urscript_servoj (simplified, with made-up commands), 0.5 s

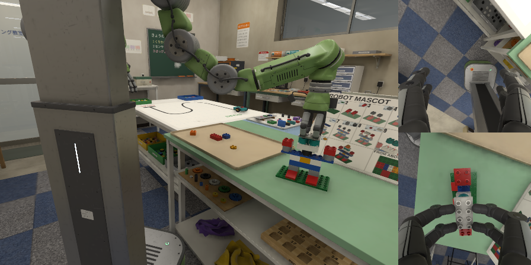R joints 87 14 28 68 124 143 58, 102 -679 152, 0 0 -100, 93 -36 0, 26, tips 18 -22 130, 18 20 130, -18 20 130, -18 -21 130. L joints 6 -45 92 70 70 -160 154, 397 229 242, 0 0 -100, 0 -100 0, 126, tips 18 74 147, 18 -74 147, -18 -74 147, -18 74 147. Torso joints 748. Base. Camera -630 -495 369, 92 25 -30, 27 -96 1
right: servoj([1.5252, 0.2521, 0.4913, 1.1805, 2.1629, 2.4886, 1.0048])
right: rq_move(203)
right: set_thumb([0.018, -0.022, 0.130])
right: set_index([0.018, 0.020, 0.130])
right: set_middle([-0.018, 0.020, 0.130])
right: set_ring([-0.018, -0.021, 0.130])
left: servoj([0.1028, -0.7805, 1.6036, 1.2181, 1.2256, -2.7868, 2.6933])
left: rq_move(0)
left: set_thumb([0.018, 0.074, 0.147])
left: set_index([0.018, -0.074, 0.147])
left: set_middle([-0.018, -0.074, 0.147])
left: set_ring([-0.018, 0.074, 0.147])
set_torso([0.748])
set_base([0.000, 0.000, 0.0000])

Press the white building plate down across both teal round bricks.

right: servoj([1.5272, 0.2485, 0.4884, 1.1836, 2.1671, 2.4844, 1.0057])
right: rq_move(233)
right: set_thumb([0.018, -0.022, 0.129])
right: set_index([0.018, 0.016, 0.128])
right: set_middle([-0.018, 0.015, 0.127])
right: set_ring([-0.018, -0.015, 0.128])
left: servoj([0.1020, -0.7811, 1.6047, 1.2177, 1.2256, -2.7871, 2.6943])
set_base([0.000, 0.000, 0.0002])
